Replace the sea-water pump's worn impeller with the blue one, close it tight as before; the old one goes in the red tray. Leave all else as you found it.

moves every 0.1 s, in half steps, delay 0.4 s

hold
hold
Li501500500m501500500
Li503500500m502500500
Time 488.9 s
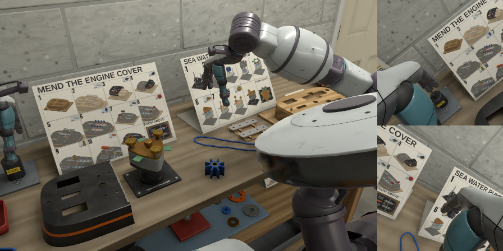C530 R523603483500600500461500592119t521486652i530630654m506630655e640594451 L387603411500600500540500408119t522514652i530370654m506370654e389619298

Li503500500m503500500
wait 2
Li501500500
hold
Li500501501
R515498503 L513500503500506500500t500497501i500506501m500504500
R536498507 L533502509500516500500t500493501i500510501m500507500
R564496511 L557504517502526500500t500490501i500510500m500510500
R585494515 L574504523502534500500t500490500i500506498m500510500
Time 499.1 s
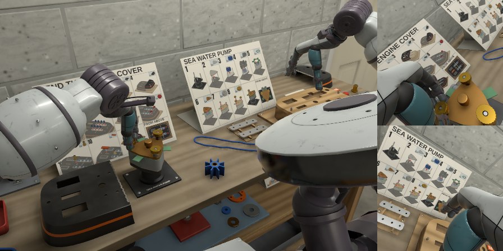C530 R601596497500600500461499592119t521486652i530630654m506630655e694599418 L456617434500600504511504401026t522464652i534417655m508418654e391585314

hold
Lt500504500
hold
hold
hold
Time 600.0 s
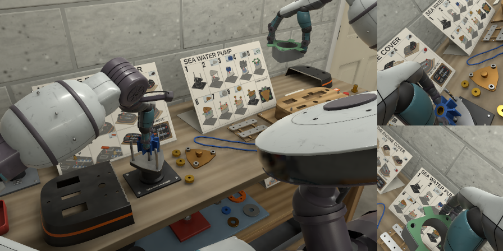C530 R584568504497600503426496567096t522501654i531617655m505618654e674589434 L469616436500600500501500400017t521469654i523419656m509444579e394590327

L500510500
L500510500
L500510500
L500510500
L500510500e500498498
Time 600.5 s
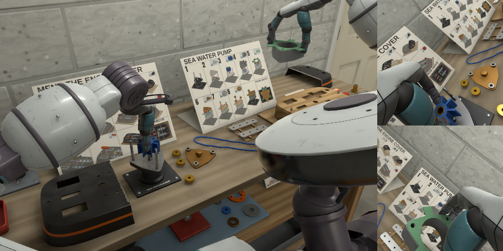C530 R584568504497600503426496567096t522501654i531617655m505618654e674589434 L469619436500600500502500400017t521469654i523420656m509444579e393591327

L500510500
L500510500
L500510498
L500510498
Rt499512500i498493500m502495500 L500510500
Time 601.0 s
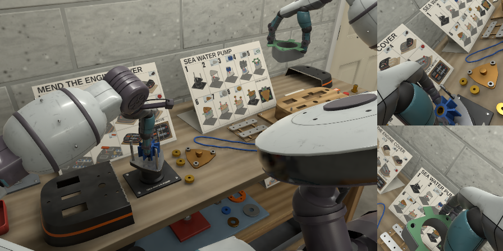C530 R584568504497600503426496567096t522501654i531617655m505618654e674590434 L469622436500600499502499400017t521469654i523420656m509444579e393592326

L500510500
L500510500
L500510500
hold
L500500500
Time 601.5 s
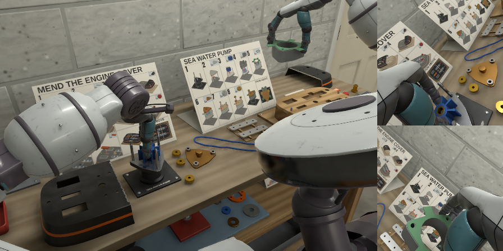C530 R584568504497600503426496567096t522501653i530617655m505618654e674590434 L469625436500600500501500400017t521470654i523420656m509445579e393593326

L500500500
hold
hold
hold
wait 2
Lt501490497i501509497m500500502
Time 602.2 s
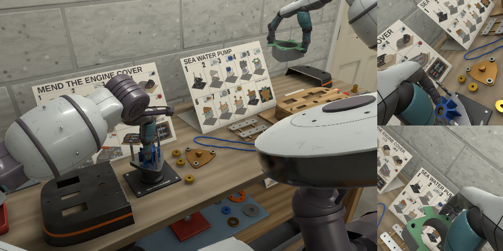C530 R584568504497600503426496567096t521501653i530617655m506618654e674590434 L469626436500600500501500400017t521469654i523420656m509445579e393593326

Lt501502499i500495499m500500505
Lt501512499i499483499m500500508
Rt501512501 Lt500514500i498481499m500501511
Lt500514500i499484499m499501509
Lt500510499i499495499
Lt500502500m500500502
R498498498 L500498500t500498500i500501500
R484502491500496500500 L500482500
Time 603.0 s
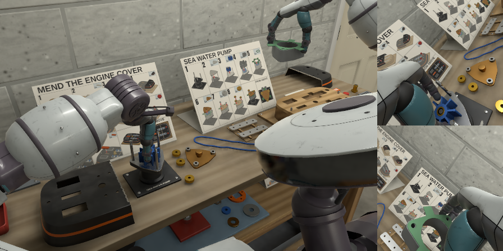C530 R584568504497600503426496567096t522501653i530617655m506618654e674590434 L469626436500600500501500400039t521483653i521401655m509446591e393594326

R465508479500490500500 L500462500
R442516465500484500500 L500448498
R423520455500480500500 L500440498
R412524451500478500500e475506518 L494436499500510500500
R410524450500476500500e471502518 L483438497502524500500
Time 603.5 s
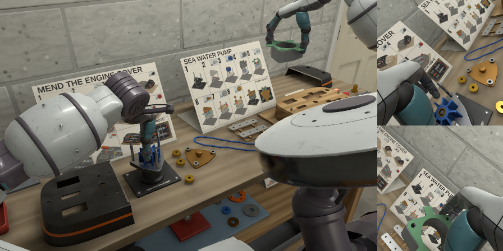C530 R581569502497600503424496564096t522501653i530617654m506618654e673590435 L469622436500600500502500400040t521484653i521400654m509446593e393592327

R409522448498476500500 L455464489502534500500
R407524448498476500500 L424498481502540498500e481528437
R407524448498476500500 L406518479502542498500e480536425
R407524448498476500500 L401522478502542498500e484538432
R410524450500476502500e452508524 L403522477500542498500e490530445
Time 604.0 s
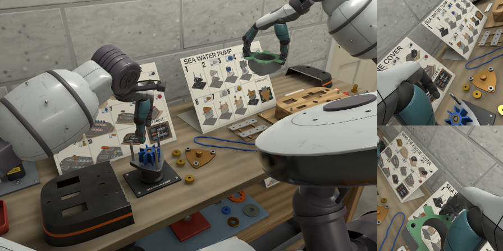C530 R558576489497600503412496547096t522501653i530617654m506618654e665592440 L465607435499600501486501401040t521483653i521400654m509446593e393589324

R412524449500476502500e450508523 L404522479500542498500
R412522449498478502500e442508525 L404520479502542498500
R409526448498478500500e439508523 L403524477500542498500
R410524450500476500500 L402524480500542500500
R410522450500476502500 L404522479500544500500
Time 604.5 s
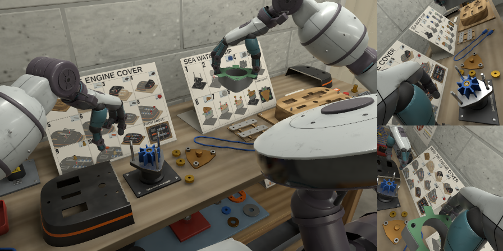C530 R533583475496600502404496526096t522501653i530617654m506618654e651594447 L439612429501600502449502414040t521483653i521400654m509446593e389597307

R412528449498476500500 L416538479500544500500
R410524450498476500500e422504518 L430548486500544500500
R410524450500476500500 L455556491498538500500
R410524450500476502500 L483552497498530500500
R412522449500478502500 L498532498498516502500
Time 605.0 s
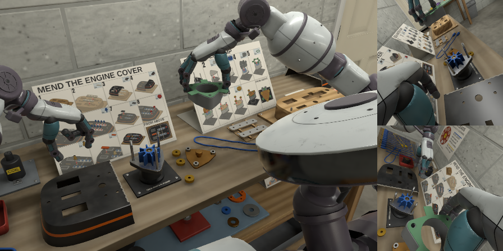C530 R509590460496600500400496505096t522501653i530617654m506618654e632597453 L414619423504600503419505441040t521483653i521400654m509446593e389603304

R414524449498478500500e420510507 L502512500498506502500
R413524447500476500500e417506503 Le500492500
R414522451500478502500e414508500
R431524462500482502500e434514498
R456530475500486502500e454518497
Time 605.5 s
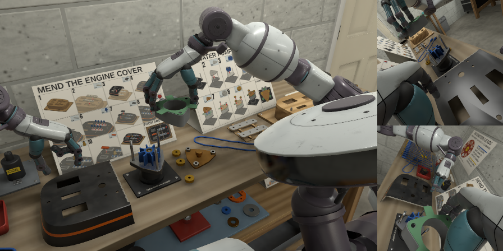C530 R485597447496600499402496483096t522501653i530617654m506618654e610599456 L408630422504600502408505461040t521483653i521400654m509446593e389607309

R479526486500490502500e484518499
R495520495
R502510500
hold
R500498500
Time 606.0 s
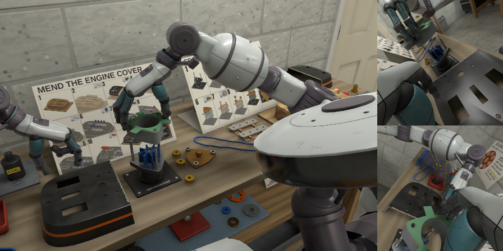C530 R469604437496600499406496467096t522501653i530617654m506618654e594603456 L408630422504600502408504461040t521483653i521400654m509446593e389606308

hold
hold
R500500498500498498500
R497500496500496498500
R497502496
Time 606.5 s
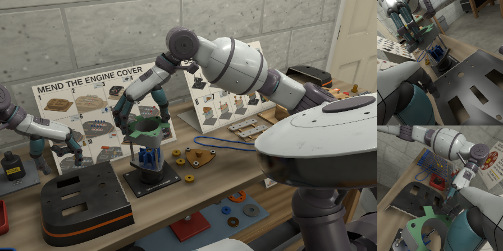C530 R469606438496600499406496467096t522501653i530617654m506618654e595604456 L408630422504600502408504461040t521483653i521400654m509446593e389606309

R500506498
R500508500
R500506500
R500506500
R500508500
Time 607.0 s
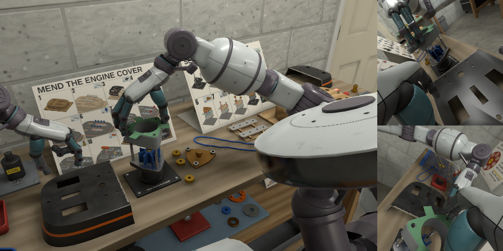C530 R468607437497600499406496465096t522501653i530617654m506618654e594604456 L408630422504600502408504461040t521483653i521400654m509446593e389606309

R500512500
R500510500
R500510500
R500510498
R500510498
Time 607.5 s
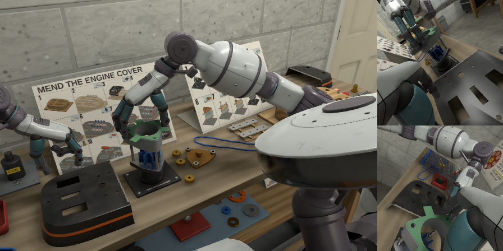C530 R468610437497600499406496465096t522501653i530617654m506618654e594606456 L408630422504600502408504461040t521483653i521400654m509446593e389606309

R500508500
R500510500
R500498500
hold
hold
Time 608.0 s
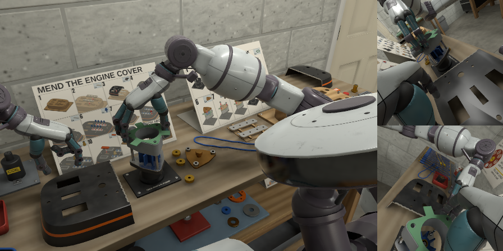C530 R468612437496600499406496465096t522501653i530617654m506618654e595608456 L408630422504600502408504461040t521483653i521400654m509446593e389606309

hold
hold
Rt499513501i499494501m501496500
hold
R498500500
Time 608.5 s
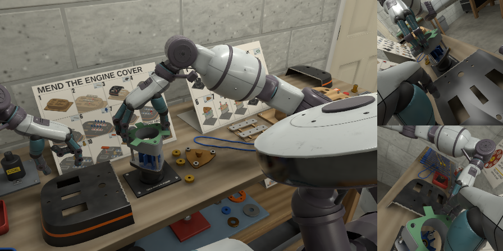C530 R468612437497600499406496465096t522501653i530617654m506618654e595608456 L408630422504600502408504461040t521483653i521400654m509446593e389606309

hold
hold
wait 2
R498500498
R500500498
Rt498512500
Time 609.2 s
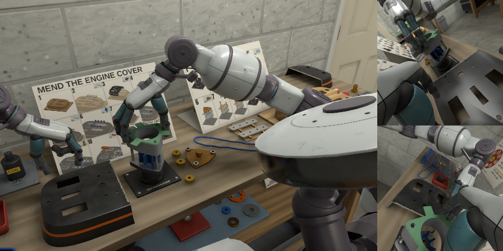C530 R468612437497600499406496465096t522501653i530617655m506618654e595608456 L408630422504600502408504461040t521483653i521400654m509446593e389606309

R500500500
hold
R500500502
hold
hold
R498500500
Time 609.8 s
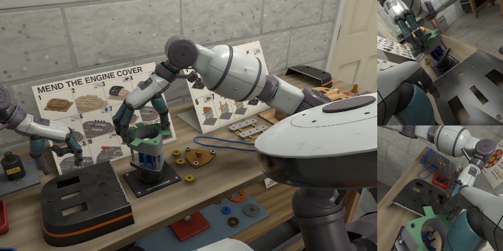C530 R468612437496600498406496466096t522501653i530617655m506618654e595608456 L408630422504600502408504461040t521483653i521400654m509446593e389606309

R498504500
R500508500
R500512500
R500514502
R498498502
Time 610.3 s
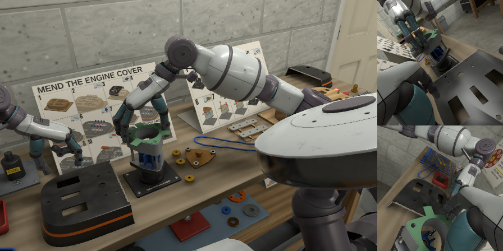C530 R468612437497600499406496466096t521501653i530617655m506618654e595608456 L408630422504600502408504461040t521483653i521400654m509446593e389606309

hold
hold
hold
hold
hold
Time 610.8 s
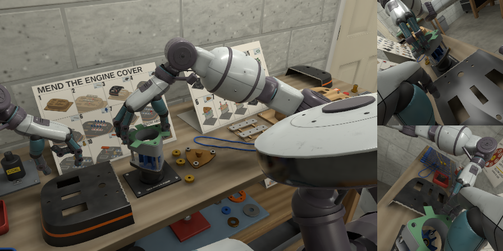C530 R468613437497600498406496466096t522501653i530617655m506618654e595608456 L408630422504600502408504461040t521483653i521400654m509446593e389606309

hold
R498498502
hold
R498500500
R498500498
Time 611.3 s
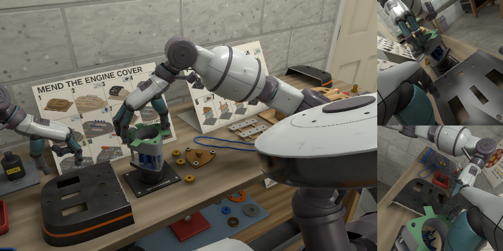C530 R468613437497600498406496466096t521501653i530617655m506618654e595608456 L408630422504600502408504461040t521483653i521400654m509446593e389606309

R497500496
R499498496
R502498498
hold
R502498500
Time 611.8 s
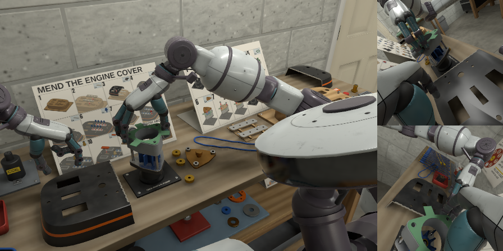C530 R468613437497600499406496466096t522500653i530617655m506618654e594608456 L408630422504600502408504461040t521483653i521400654m509446593e389606309

R502498502t500513501
R501498504
hold
R498498500
R498500498
R500504498
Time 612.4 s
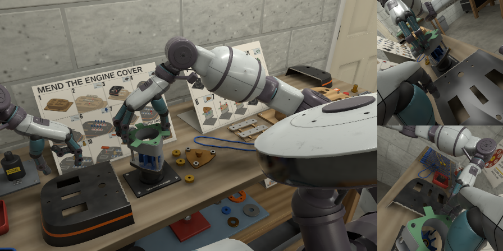C530 R468613437497600499406496466096t521501653i530617655m506618654e595609456 L408630422504600502408504461040t521483653i521400654m509446593e389606308

R500508498
R500510500
R500510500
R500512500
R500510500
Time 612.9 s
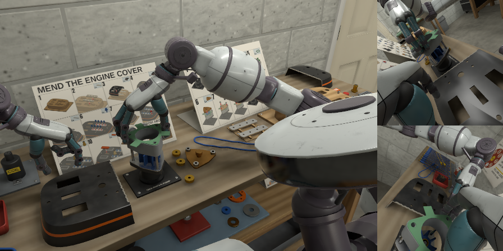C530 R468614437497600499406496466096t522501653i530617655m506619654e595609456 L408630422504600502408504461040t521483653i521400654m509446593e389606309

R500510498
R500510498
R500510500
R500510498
R500508498
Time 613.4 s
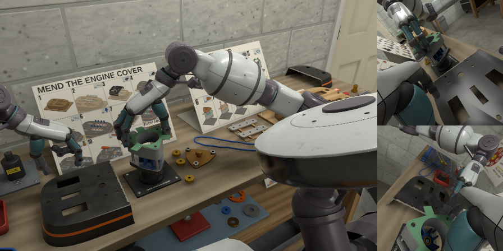C530 R468617437497600499406496466096t522501653i530617655m506619654e595611456 L408630422504600502408504461040t521483653i521400654m509446593e389606309

R500508500
hold
hold
hold
hold
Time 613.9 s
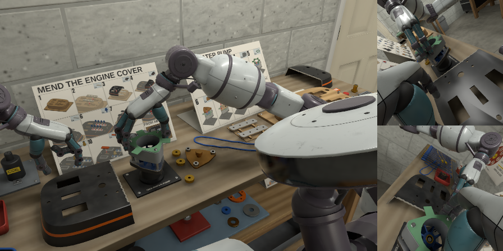C530 R468620437496600498406496466096t522501653i530617655m506619654e596613456 L408630422504600502408504461040t521483653i521400654m509446593e389606309

R502500498
R502502498
hold
R502504498
R502506498
R500508500
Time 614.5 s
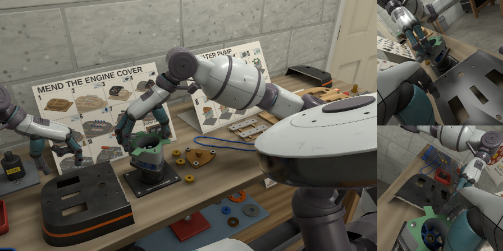C530 R469620437496600499406496466096t522501653i530617655m505619654e596613456 L408630422504600502408504461040t521483653i521400654m509446593e389606309

R500506500
R500506498
R500508498
R500508500
R500508500e500498500
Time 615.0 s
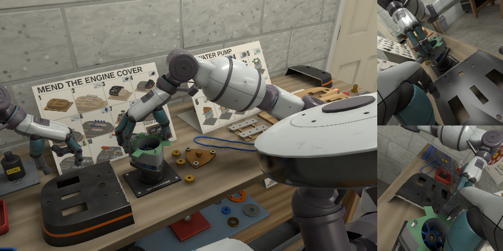C530 R469622437496600498406496466096t521501653i530617655m505619654e597615456 L408630422504600502408504461040t521483653i521400654m509446593e389606309

R498508498e500498500
R498508498
R498506500t499512501
hold
hold
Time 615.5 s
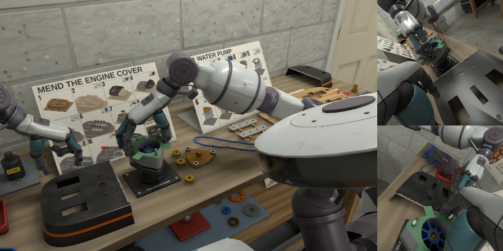C530 R469625437497600498406496466096t521501653i530617655m505619654e597615456 L408630422504600502408504461040t521483653i521400654m509446593e389606309

hold
hold
Lt500505501i502493502m499499510
Lt500516501i505483502m498490534
Lt500524500i509477500m499458555
Lt500524498i508482499m501429547
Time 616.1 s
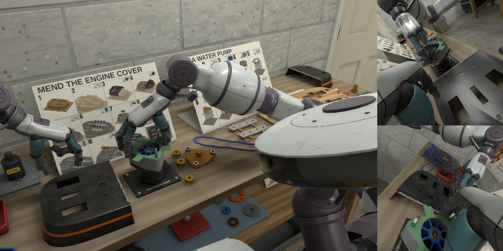C530 R468626437497600498406496466097t521501653i530617655m505618654e597616456 L408630422504600502408504461040t521483653i521400654m509446593e389606309

Li507487497m502445524
Lm502468503
Lm501487499
hold
Lm500496500
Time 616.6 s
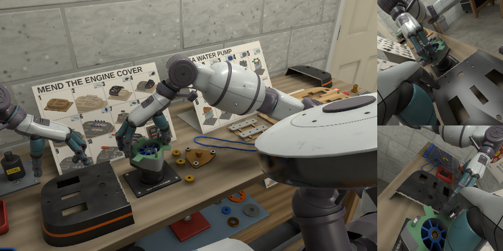C530 R468626437497600498406496466097t521501653i530617655m505618654e597616456 L408630422504600502408504461113t521512652i532374655m508383655e389606309

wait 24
R500500500t499510501i499495501m501496500 Lt500494501i501498499m500501500
Rt500504500i500498500m500499500 Lt500491501i501502499m500505500
Rt500499500i500501500m500501500 Lt500489501i500504499m500508500
Lt500489500i500507499m500510500
Rt500499500i500501500m500501500 Lt500489500i500508499m500511500
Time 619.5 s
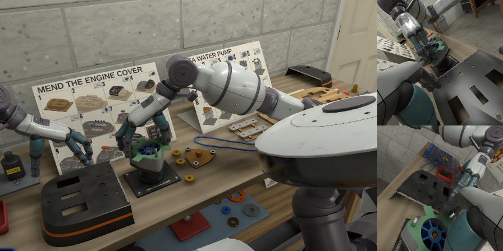C530 R468626437497600498406496466097t521500653i530617655m505618654e597616456 L408630422504600502408504461119t521512652i533376655m509370654e389606309

Ri500501500m500501500 Lt500489500i500510500m500511500
Rt500498500i500503500m500503500 Lt500490500i500510500m500511500
Rt500492500i500506500m500506500 Lt500489500i500510500m500510500
Rt500490499i500506500m501509500 Lt500489500i500511500m500511500
Ri500507499 Lt500490500i500511500m500511500
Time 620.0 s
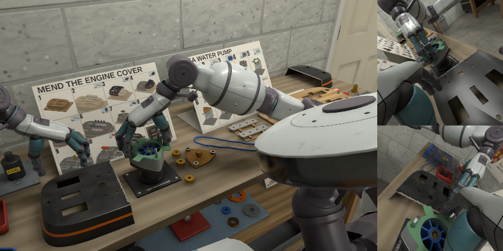C530 R468626437496600499406496465100t522498653i530618655m505620654e597616456 L408630422504600502408504461087t522494653i533387654m509386654e389606309

Ri500503500m500503500 Lt500491500i500511500m500511500
Rt500499500 Lt500492500i500511500m500511500
Rm500499500 Lt500492500i500506500m500511500
Ri500501500 Lt500498500i500505500m500505500
Lt500498500i500504500m500504500
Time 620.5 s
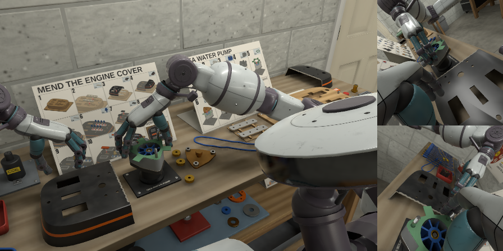C530 R468626437497600499406496465119t521488652i530628654m506629654e597616456 L408630422504600502408504461054t521478653i533405655m509403654e389606309

Lt500501500i500501500m500501500
Lt500496499i500501499m500503499
Lt500498500i500501500m500501500
hold
Lt500496500i500502500m500502500
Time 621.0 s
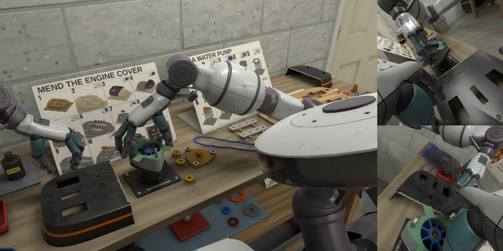C530 R468626437497600499406496465119t521488652i530628654m506628654e597616456 L408630422504600502408504461038t522472653i533413654m509414654e389606309

R500498500 Lt500501500i500499500m501500500
R500480500 Lt500501500i500499500m500499500
R500458500 Lt500501500i500499500
R500442498
R500438500e488458501 L500496500
R511438506500508498500 L500478500
R528440517500518498500 L502454500
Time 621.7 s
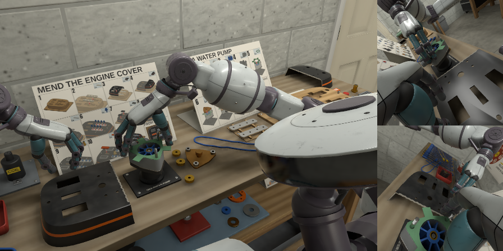C530 R468621437496600498406496465119t521488652i530628654m506628654e596614456 L408630422504600502408504461036t521470653i533414654m509414654e389606309

R554452532500526500500 L511430504
R577462545500530500500 L522416510
R590470550500532500500e594480499 L550428522e505472536
R591470552500532500500e595476494 L576452533e506476540
R588470551500534498500 L594478537e509486541
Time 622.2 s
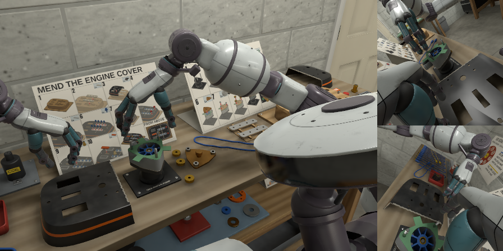C530 R474606441497600499403497477119t521488652i530628654m506628654e600604457 L409621422504600502408505461036t521470653i533414654m509414654e389604311

R588468551500534498500 L598492539e509494543
R588468549500532498500 L598498539e509496545
R588472551500532498500 L598500541e512496549
R587468553500534500500 L599498542e515494552
R588466551502534500500 L598496541e517492554
